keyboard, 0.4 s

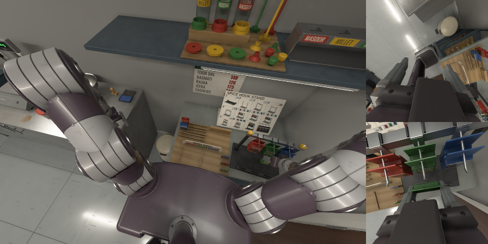R 495 749 217, 14 88 45, 95 1 -32, 62. L -336 591 334, -1 100 1, 81 0 59, 94. Base. Camera 983, 0 85 53, 100 0 0

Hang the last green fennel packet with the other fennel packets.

R> d2 r1 w7 x5
